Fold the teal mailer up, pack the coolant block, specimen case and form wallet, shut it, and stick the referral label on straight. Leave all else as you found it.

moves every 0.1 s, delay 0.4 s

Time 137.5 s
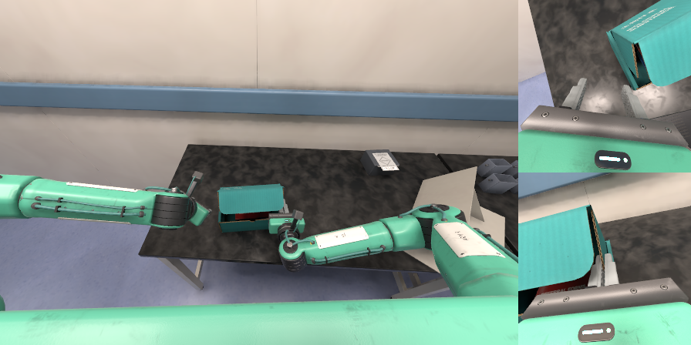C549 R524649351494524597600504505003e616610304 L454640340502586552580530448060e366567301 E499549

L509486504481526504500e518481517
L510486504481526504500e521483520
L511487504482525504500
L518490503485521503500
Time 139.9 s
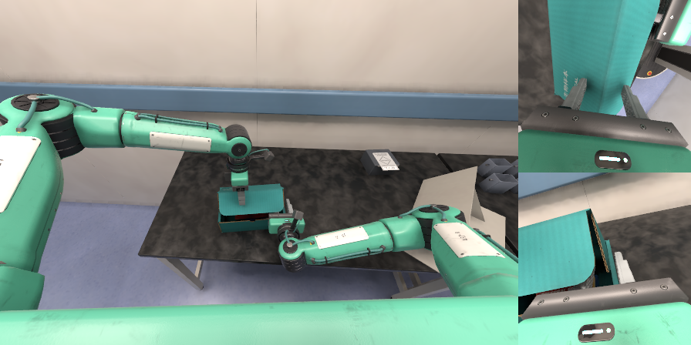C549 R524649351494524597600505505035e616610304 L490635347501599488508488401060e404551329 E499549

R511490474497496497500e517490495 L499505497507500501500
R514489482493491493500e525475499 L499515496520500502500
R516488495488486488500e533460501 L499521495528500502500
R517485504485483485500e537448502 L498527496531500503500
R517485507483481484500e536440501 L499528496530500503500
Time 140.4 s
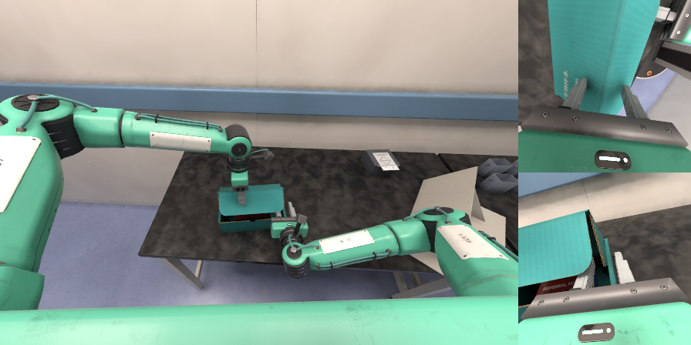C549 R526647345493526596600504506035e618610302 L490635347501599489508489401060e404551329 E499549

R517487507482480483500e531438499 L500525493527500502500
R517487506482480483500e525439498 L501519490517500501500
R517487505482480483500e519439499 L501516487503501500500
R517487505482481484500e511440501 L500514487488501499500
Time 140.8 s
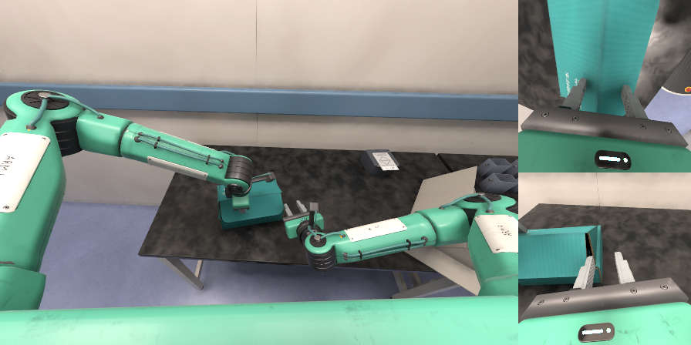C549 R533642344480545587595488528035e631595302 L489644345497596529508529405060e406550330 E499549

R516485507482481483500e502442505 L498512488477500498500
R513480508481485484500e494444509 L499511491471500498500e493499497
R510473508479492486500e486446513 L499512493470500497500e490509495
R506464508478500489500e480450515 L500511496477500497500e492514496
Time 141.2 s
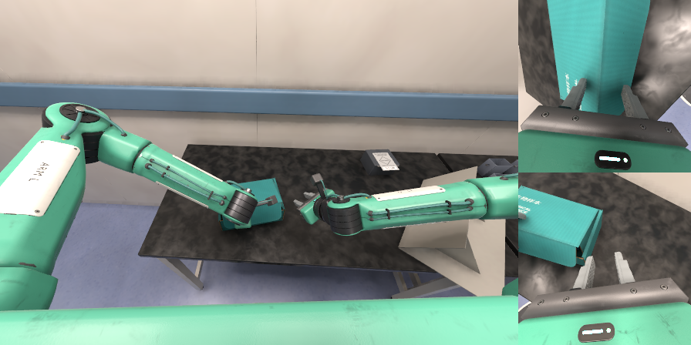C549 R541637346473571565578477559035e641569301 L490652341496590544507544410061e412558332 E499549

R502455508477507490500e476454516 Le498510499
R499451508478511491500e474462516 L499499497497500500500
R498452507479513491500e473469516 L499487497
R498459505482511492500e476477514 L498475502501501500500
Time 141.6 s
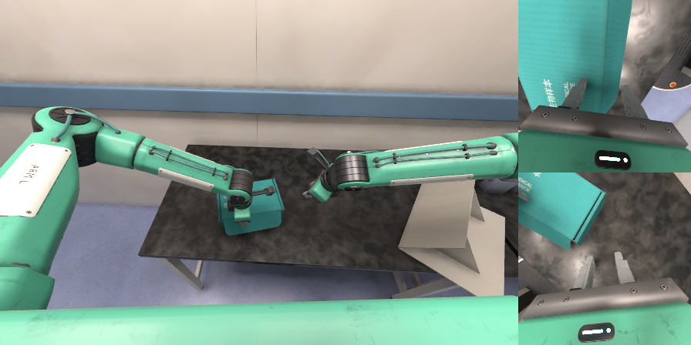C549 R547629349481591537561482577035e640546304 L490657339500600506508506400060e408559330 E499549

R498470503487508495500e482485510 L495469509506502501500
R498483501493505497500e489493507 L492468515511503502500
L491468519515503502500
R500499499 L490470522516503502500
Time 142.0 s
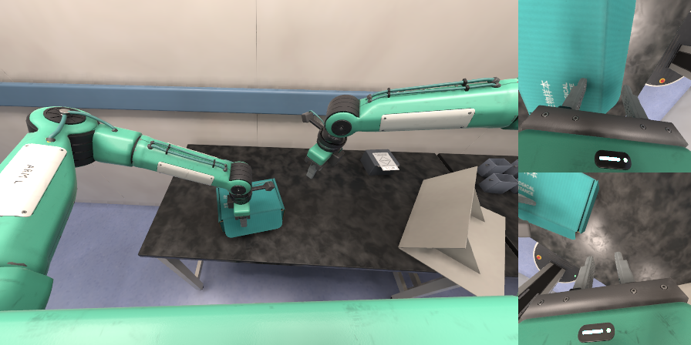C549 R547609353496600509572497570035e631529309 L490653338500600501508501400060e407558330 E499549

L490472522515504502500
L492477517512503502500
L494484511509502501500
L497491505
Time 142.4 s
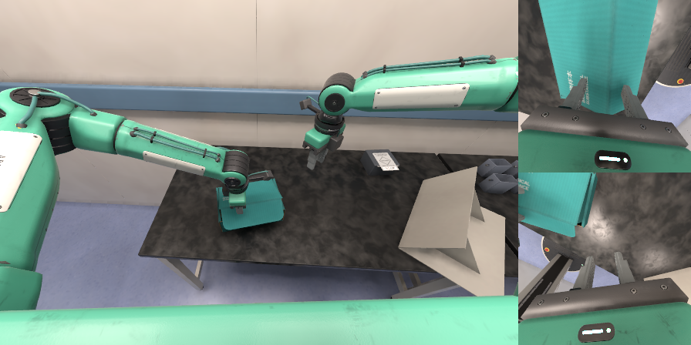C549 R546603354500600500576500565035e627525312 L487640345498598518504518402060e404548329 E499549

L498496502
L499499500501500500500
hold
hold
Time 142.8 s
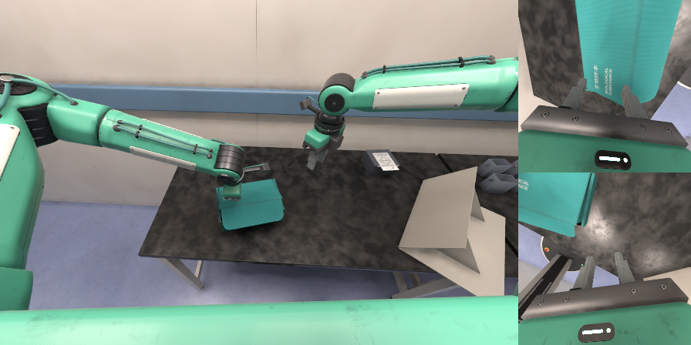C549 R547603354500600500576500565035e627525312 L484632352497594533499533406060e401542327 E499549

R495504503498501502500 L504500495501499500540
R490510510496503504500 L508501491502497500540
R483520521493506508500 L515503486504495500540e519503508
R476529529490509512500 L522504482506493499523e528507511
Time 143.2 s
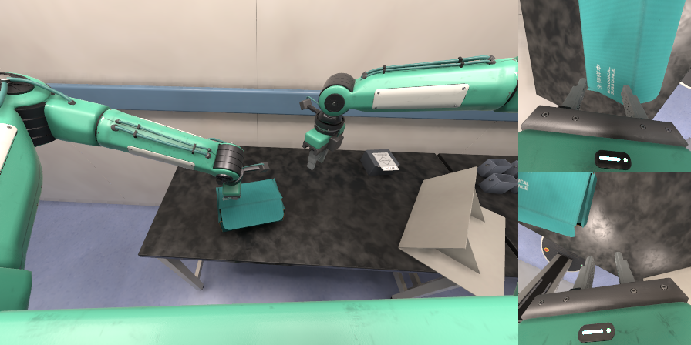C549 R547603354500600500576500565035e627525312 L484632353497594534499534406060e401541326 E499549

R471534533489510514500 L526505479507491499500e535509513
R470535535489511514500 L525506478507491499500
R469536535489511514500 L520511481506493500500
R469536535488511514500 L514515488505495500500
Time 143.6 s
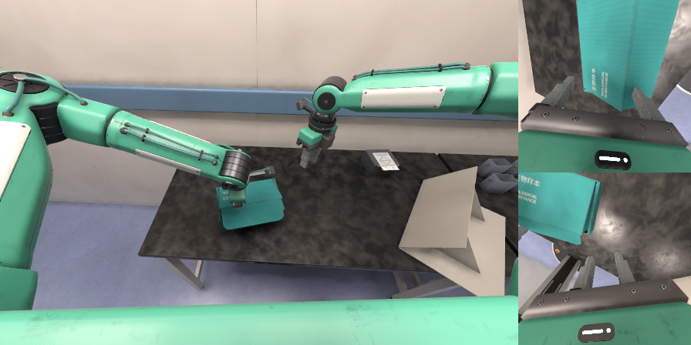C549 R541609360491599492579512560035e624529316 L489632348496592538504538408109e406541329 E499549

R468535535488511515500e462548519 L506520496503498500500
R468536535489511515500 L500525501502500500500
R469536531490510513500 L498526503502500500500
R471535523492508511500 L498524502
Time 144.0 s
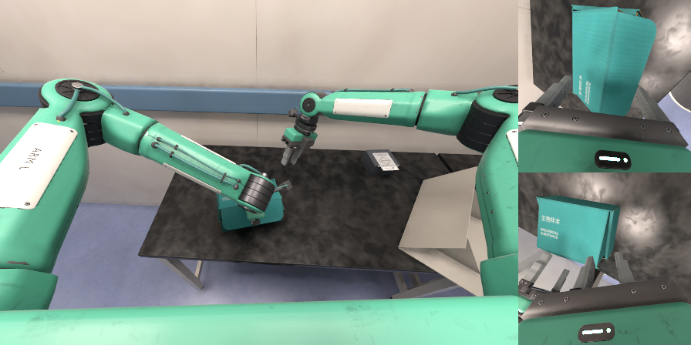C549 R528625376469593478582538543035e613546326 L499637340492588546515547413110e420547333 E499549

R473534510495506508500 L499514500501500500500
R476534499498504504500 L499505499
R478532491e476521501
R478531488
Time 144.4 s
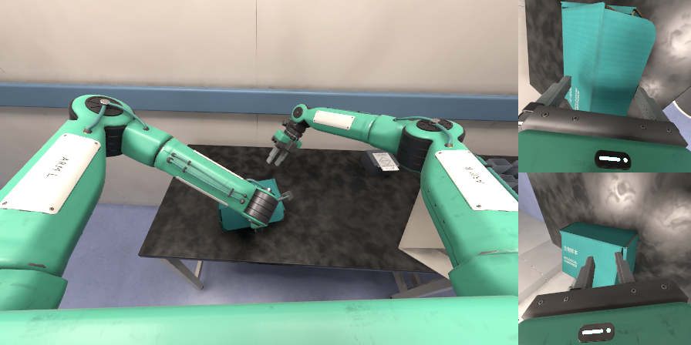C549 R516641390448580469577559523035e597567332 L499648341491587549516550415110e425555334 E499549

R480531487
R482528487500500500500
R490517487
R498505486
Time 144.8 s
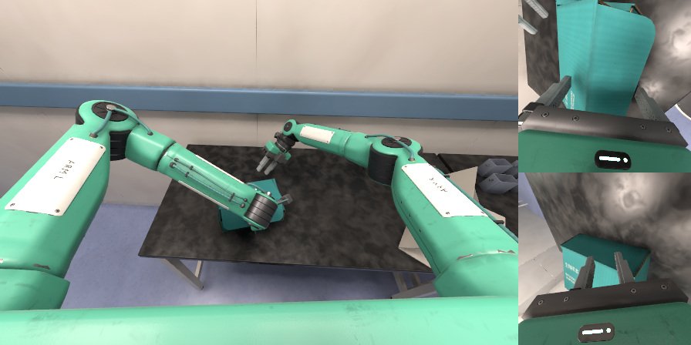C549 R506655390442575469575564517035e585579333 L499650341491587549516550415110e426558334 E499549

R503499491
hold
hold
hold
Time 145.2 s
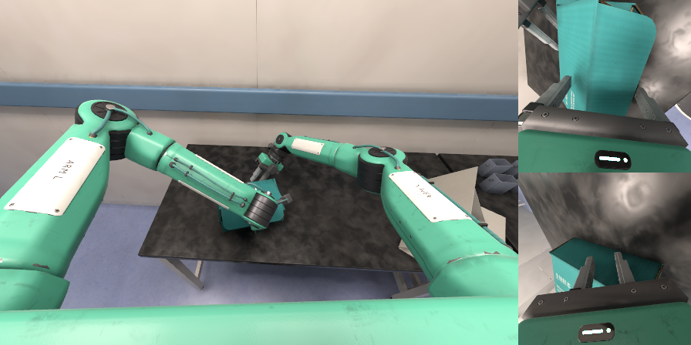C549 R500665385442575468575564517035e580586331 L499650341491587549516550415110e426558334 E499549

hold
hold
L500501501501500500500
L499503504502500500500
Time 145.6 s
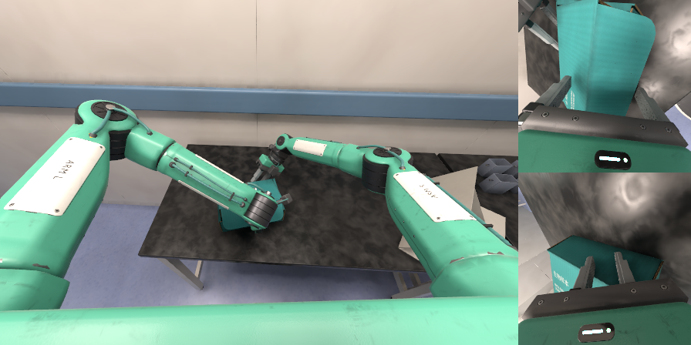C549 R500665383442575469575564517035e583586331 L499650341491587549516550415110e426558334 E499549

L498502508500500500500
L498499511e495494500
L497497513497500499500
L497497513495500499500
L497497512494500499500
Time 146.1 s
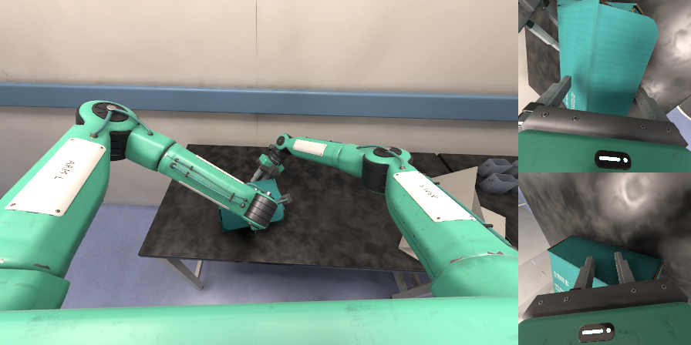C549 R500665383442575469575564517035e582586331 L499651342491586550516551416110e426558334 E499549

L497498512494500499500
L497499513494500499500
L498500513493500498500
L498502513492500498500
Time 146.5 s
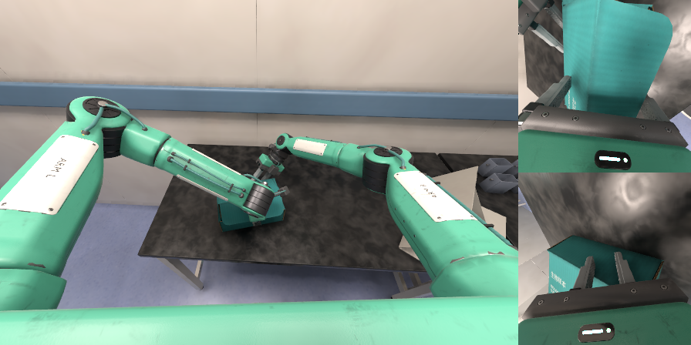C549 R500664383442575469575564517035e583586331 L498650348491588546516547413110e423556334 E499549

L497503512492500498500
L497504512493500498500
L498504511493500499500e500501500
L498505508e500502500
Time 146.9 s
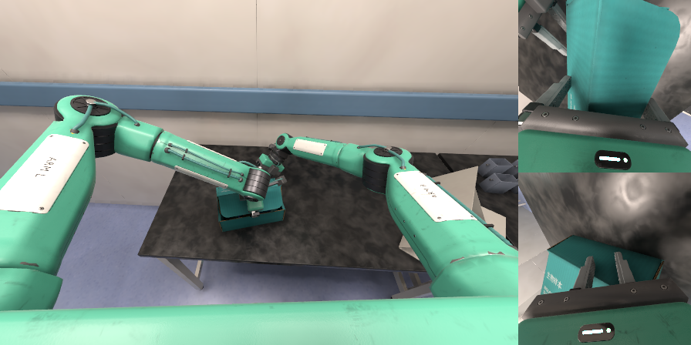C549 R500664383442575469575564517035e583586331 L497650354493592538517538409110e419555333 E499549

L498506505e500504500
hold
hold
L499500501499500500465
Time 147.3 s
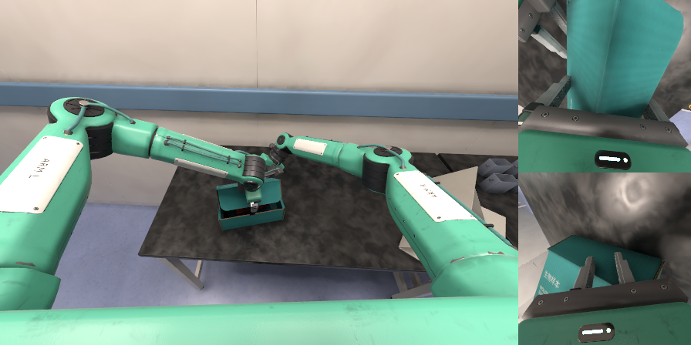C549 R500664385442576470575564517035e583586332 L497651359495596527518528406110e417555333 E499549

L499495499500500500500
L499496498
hold
L500504495
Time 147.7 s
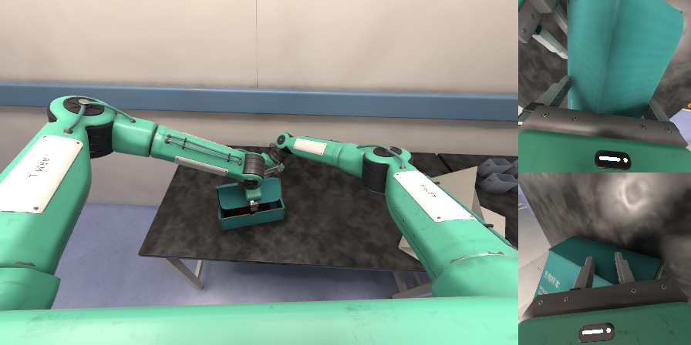C549 R500664385442576470575564517035e583586332 L496651359495596527518528406110e417555333 E499549

L500504496
L500507496
L500510495499500500500
L500508491499500500500
